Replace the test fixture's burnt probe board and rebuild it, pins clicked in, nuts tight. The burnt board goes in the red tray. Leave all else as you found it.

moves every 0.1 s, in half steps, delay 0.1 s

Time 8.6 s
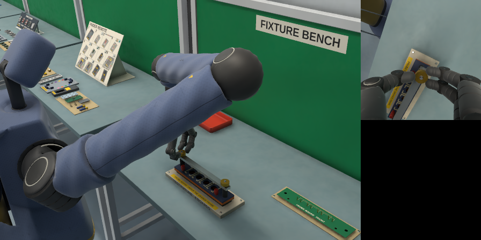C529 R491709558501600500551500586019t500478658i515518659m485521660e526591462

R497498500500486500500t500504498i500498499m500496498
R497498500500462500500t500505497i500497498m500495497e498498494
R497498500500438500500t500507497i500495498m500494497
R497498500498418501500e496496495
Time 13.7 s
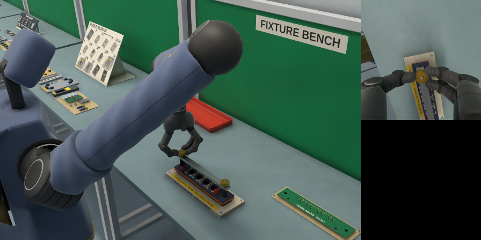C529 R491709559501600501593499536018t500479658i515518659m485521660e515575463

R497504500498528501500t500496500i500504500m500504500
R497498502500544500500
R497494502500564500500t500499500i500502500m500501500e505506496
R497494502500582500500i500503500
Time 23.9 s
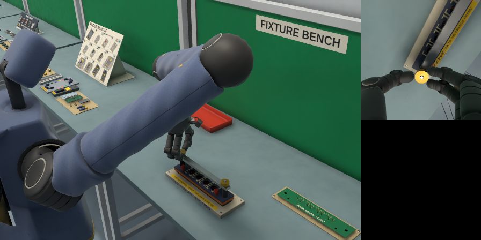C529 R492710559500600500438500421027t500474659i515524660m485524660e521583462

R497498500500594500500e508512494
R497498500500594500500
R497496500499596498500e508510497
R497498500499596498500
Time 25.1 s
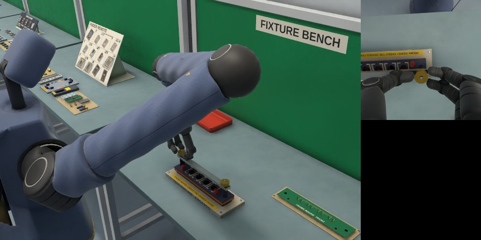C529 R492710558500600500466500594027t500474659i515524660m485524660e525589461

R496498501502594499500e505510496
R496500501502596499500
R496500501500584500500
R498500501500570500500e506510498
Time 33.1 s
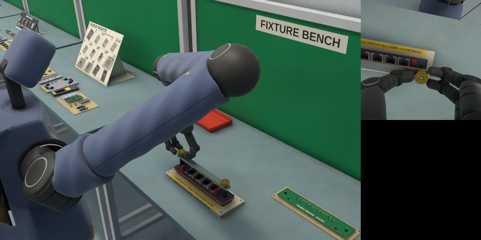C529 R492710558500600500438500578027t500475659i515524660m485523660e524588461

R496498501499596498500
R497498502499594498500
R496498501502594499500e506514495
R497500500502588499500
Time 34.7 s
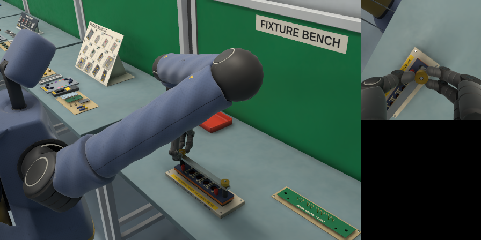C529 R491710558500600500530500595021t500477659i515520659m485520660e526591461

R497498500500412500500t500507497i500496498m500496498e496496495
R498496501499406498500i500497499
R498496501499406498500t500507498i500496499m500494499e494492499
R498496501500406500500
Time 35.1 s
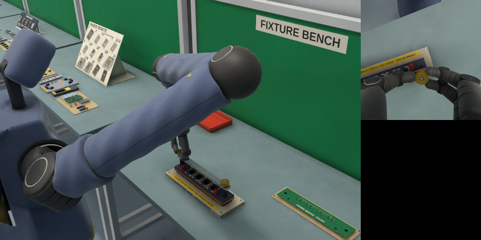C529 R492710558500600500458501591018t500478658i515518659m485520659e525589461

R498496501500404500500m500494498e496494495
R498498501500404500500t500507497
R498498501499406498500e496492501
R498498501497406500500
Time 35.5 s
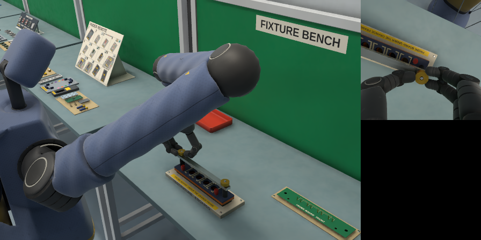C529 R492710558500600500409500542018t500479658i515518659m485519660e524587461

R497498502498406501500e494492499
R497498502500404500500
R497496502500404500500
R497498502500406500500e496494501
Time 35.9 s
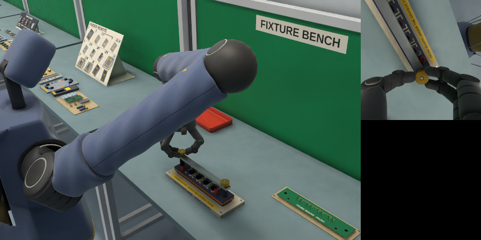C529 R492710559500600500402500481018t500479658i515518659m485519660e523586461

R497498502500406500500
R496496501500406500500e494492499
R496498501500404500500
R496498501500404500500e494494499
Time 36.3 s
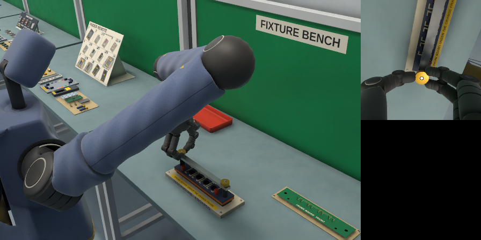C529 R492710559500600500438499422018t500479658i515518659m485519660e522584462

R496498501500406500500
R496498501499406498500e494492499
R496498501500404500500
R496498501500404500500e496492498
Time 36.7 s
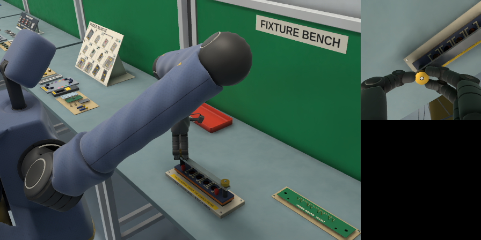C529 R492710559500600499504499400017t500479658i515518659m485519660e520582463

R497498500500406500500
R497496500500406500500e493492498
R497498500500406500500
R497498500500404500500e493492498
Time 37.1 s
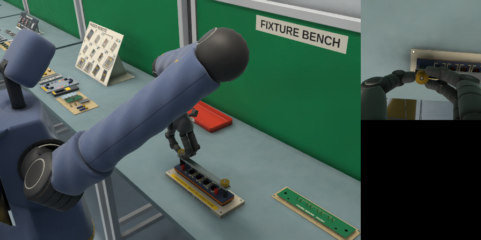C529 R491710559500600499568500426017t500479658i515518659m485519660e518579463

R497496500500404500500
R497496500500406500500
R497498500500406500500e495494496
R497498500500410500500i500495498m500495498
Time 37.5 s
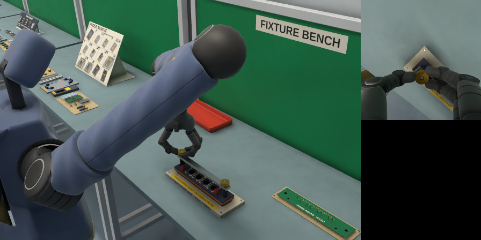C529 R491710559500600500600500497017t500479658i515518659m485519660e516577463

R497496500500424500500
R498498501500448500500e496496498
R498498501500474500500
hold
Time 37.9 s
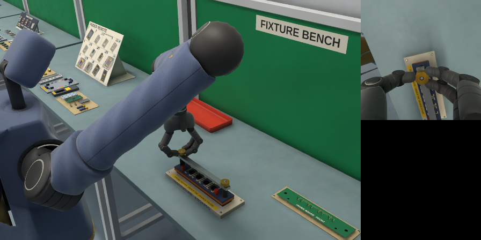C529 R491709559500600500593500537017t500479658i515518659m485519660e515575463

hold
R498498501500504500500t500505497i500496498m500496498
R498498501500508500500t500502499i500499499m500498499
R498498501500512500500t500499500i500501500m500501500
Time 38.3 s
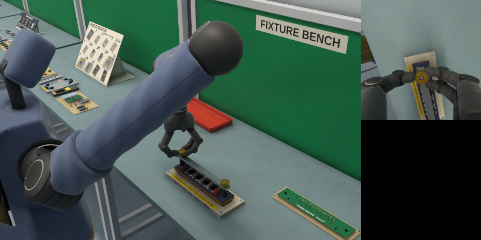C529 R491710559500600500594500535018t500478658i515518659m485519660e515575463

R498496501500520500500t500498500i500502500m500502500
R498496501500536500500t500497500i500504500m500503500
R497496502499554498500t500497500m500503500
R497496502499574498500e506506501
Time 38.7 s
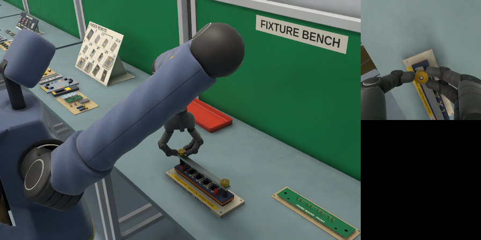C529 R491709559500600500600500509024t500475659i515521659m485522660e516577463

R497496502500590500500t500499500i500502500
R497498500500596500500e510512493
R498498501500596500500i500502501
R498498501502596499500e509512498
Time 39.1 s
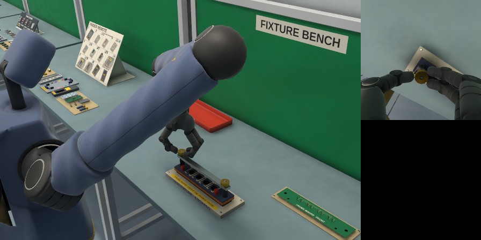C529 R491709559500600499587500451027t500474659i515523659m485524660e517578463

R498498501502596499500
R498498501500596500500e510512497
R498498501500596500500
R498498501499596498500e509512498
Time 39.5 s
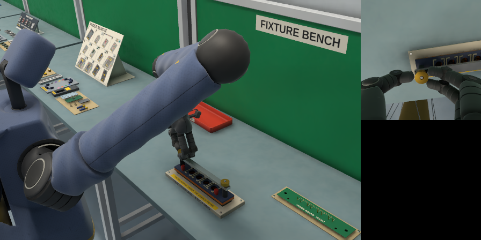C529 R492709559500600500534500406027t500474659i515524660m485524660e519580462

R498498501500596500500
R498498501500596500500e509512496
R499498498500598500500
R497498500499596498500e508510497
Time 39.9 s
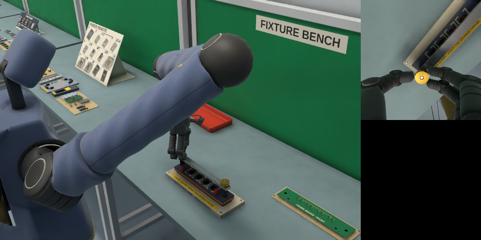C529 R492709559500600500455500411027t500474659i515524660m485524660e521583462

R497498500499596498500
R498496501502596499500e508510494
R498498501502596499500
R499498498500596500500e509512496
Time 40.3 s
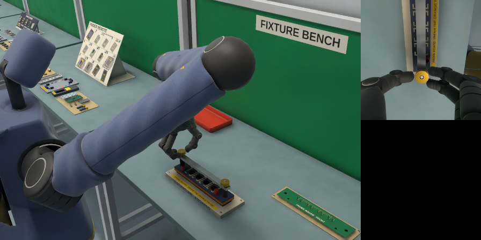C529 R492709559500600500407500463027t500474659i515524660m485524660e522584461

R496500498500596500500
R496498498500596500500e506512495
R497498500500598500500
R497496500500596500500e506512495
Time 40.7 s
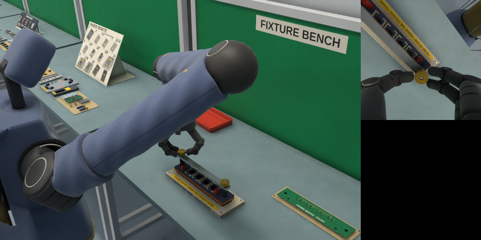C529 R492709558500600500403500525027t500474659i515524660m485524660e523586461

R496498501500596500500
R496498501500596500500e508512497
R497498500500598500500
R497496500500596500500e506510495
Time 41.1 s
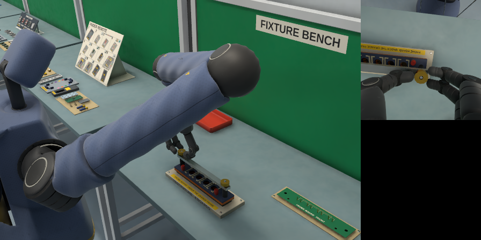C529 R492709558500600500444500583027t500474659i515524660m485524660e524588461

R496498501500596500500
R496498501500596497500e507510500
R496500501499588498500
R496500501500576500500e505510496
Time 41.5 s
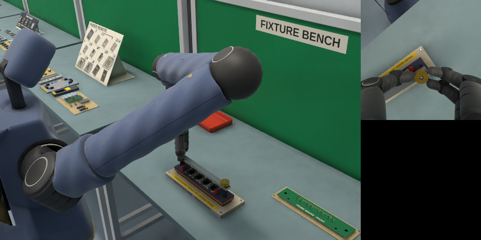C529 R492709558501600500512500599027t500474659i515524660m485524660e526590461

R497500502500554500500
R497498500500526500500
hold
hold
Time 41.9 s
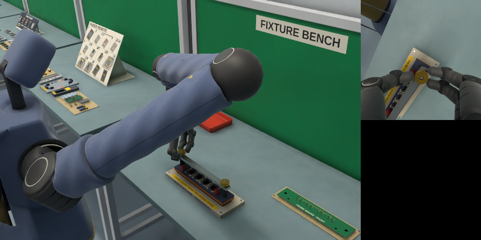C529 R491709558500600499543501590027t500474659i515524660m485524660e526591461

hold
R497498502500496500500t500506500i500495500m500495500
R497498502500492500500
R498498501500488500500i500495500m500495500
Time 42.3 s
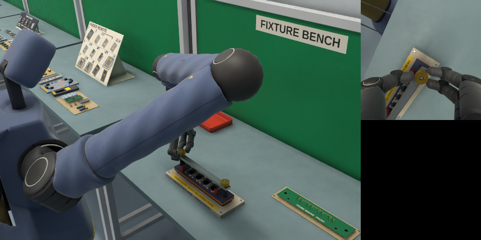C529 R491710558500600499541501591021t500477659i515521660m485521660e526591461

R498498501502480499500t500500499i500500499m500499499
R498498501500464500500t500503498i500499499m500498498
R498498501500446500500t500506496i500497498m500496497e498496497
R498498501500426500500m500495498
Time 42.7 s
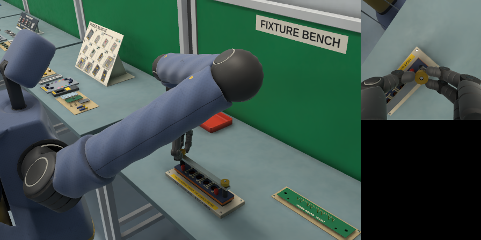C529 R491710558500600500521500598020t500477658i515519659m485520660e526591461

R498496501499412498500i500497498e496492498
R501496502499404498500
R500496503500402500500t500507497i500496499m500494498e495492496
R500496503500404500500
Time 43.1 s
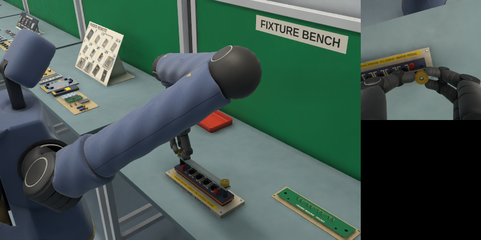C529 R492710558500600500449500586018t500478658i515518659m485519659e525589461

R500496503500404500500e494492499
R498498504498404501500
R498496504499404498500
R498498504499402498500e494492502
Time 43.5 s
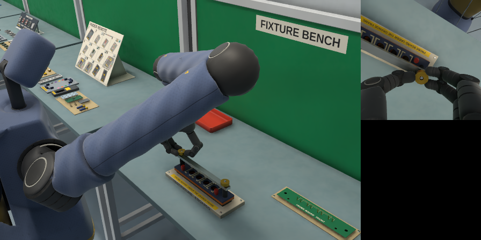C529 R492710558500600500405500531017t500478658i515518659m485519659e524587461

R497498502500404500500
R495496504498404501500e494492499
R497498502500402500500
R495498504499402498500e494490502
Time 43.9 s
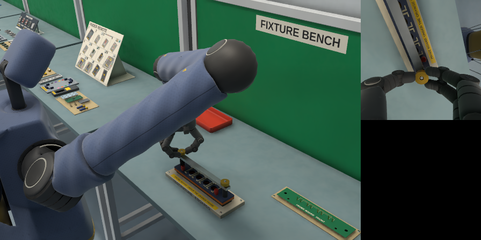C529 R492710559500600500408500461017t500479658i515518659m485519659e522585461

R495498504499404498500
R495498504500404500500e494492502
R495498504500404500500
R494498502500404500500e494492499
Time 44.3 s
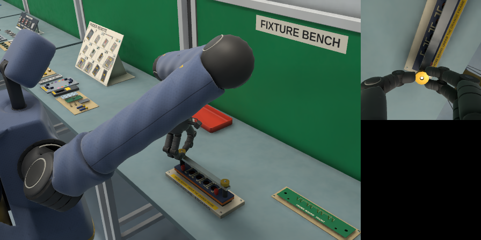C529 R492709559500600500449500414017t500479658i515518659m485519659e521583462

R496498501500404500500
R496498501500404500500e493492498
R496498501500402500500
R496498501500402500500t500506498i500495498
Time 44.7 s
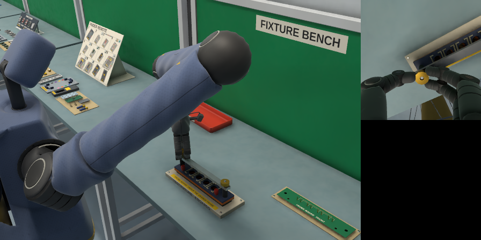C529 R492709559500600500518500402017t500479658i515518659m485519660e519581462

R496498501500404500500e494494499
R496498498499404498500
R496498498499404498500e494492499
R497498500500404500500
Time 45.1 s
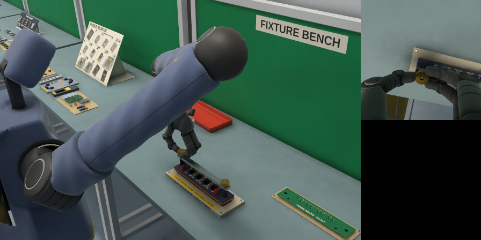C529 R491709559501600499584499446017t500479658i515518659m485519660e517578463

R497498500500404500500e495494496
R497498500500404500500
R497498500498410501500e493492498
R499498498498424501500
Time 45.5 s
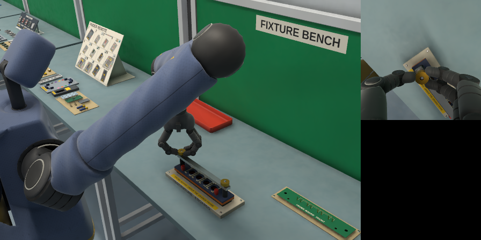C529 R491710559500600500599500513017t500479658i515518659m485519660e516576463

R498496501500448500500
R498496501500476500500
R497494500
R497492500
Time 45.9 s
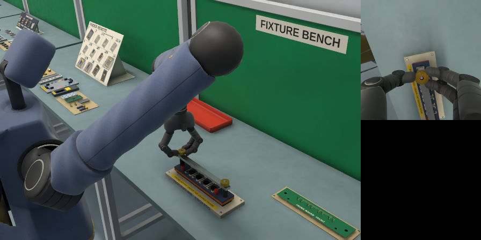C529 R491709559500600500593500537017t500479658i515518659m485519660e515576463

hold
R497496502
hold
hold
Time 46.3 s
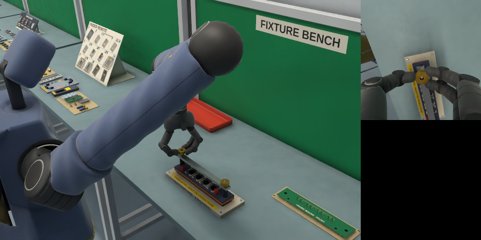C529 R491709559500600500593500536017t500479658i515518659m485519660e515575463

hold
R497484500
R497470500500502500500
R500458503500516500500e485484484
R505452506500534500500e484482485
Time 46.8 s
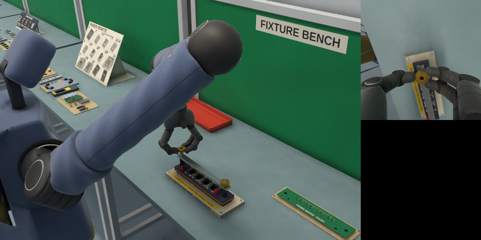C529 R491706559500600500593500536017t500479658i515518659m485519660e514574461

R510458513500550500500
R520470520500560500500
R532486529499566498500
R542496539500570497500e513512528
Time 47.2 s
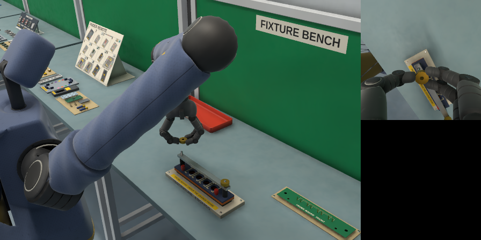C529 R494698561499600500600501503017t500479658i515518659m485519660e512572460

R552506549500574497500e518518537
R559510555502576499500e523526543
R557516552500578500500e525532543
R551516544502578499500e525532536
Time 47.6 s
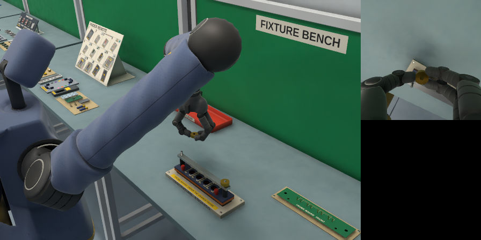C529 R505699571500600500587500450017t500479658i515518659m485519660e515575468

R541520537500580497500e526534531
R535522533500582497500e526538528
R530530530500580497500e528542527
R527534525500580497500e528542521
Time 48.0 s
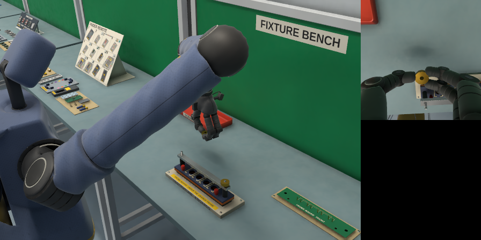C529 R516704580499600499536500407017t500479658i515518659m485519660e522585477

R521540522502580499500e529544518
R516544518502578499500
R511550512500576497500
R507554510500572497500
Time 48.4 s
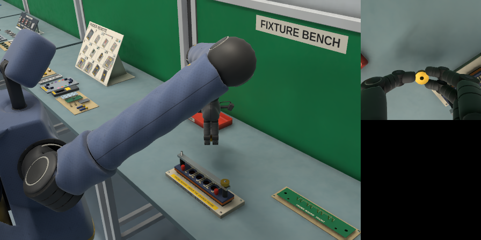C529 R521713584499600500485500401017t500479658i515518659m485519660e526591480

R504562505502568499500e528554511
R500564503502566499500
R498550501502560499500
R497532500500554500500
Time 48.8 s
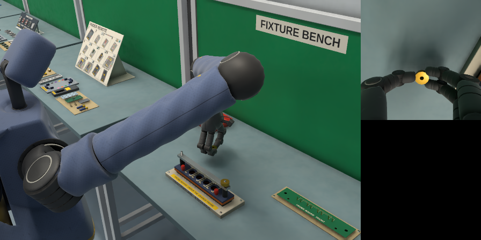C529 R523726585500600500437500422017t500479658i515518659m485519660e532602483

R497514500500532500500
hold
hold
R497496500500500500500
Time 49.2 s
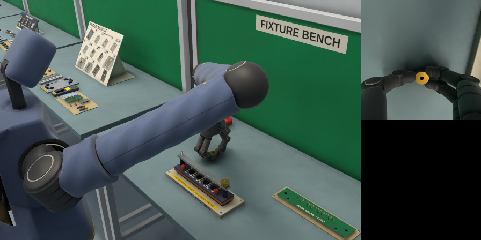C529 R522731585500600500420500440017t500479658i515518659m485519660e534608484

hold
R498498501
R498500501
R498504501
R497504500
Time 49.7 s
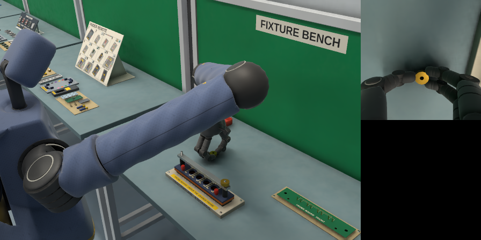C529 R523731585500600500420500440017t500479658i515518659m485519660e534608484

R496504501
R496504501
R498506501
R498506501
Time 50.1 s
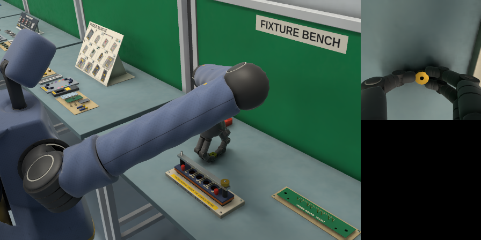C529 R522733585500600500420500440017t500479658i515518659m485519659e535609484

R497496500
R497496500
hold
Ri500495497m500495499
hold
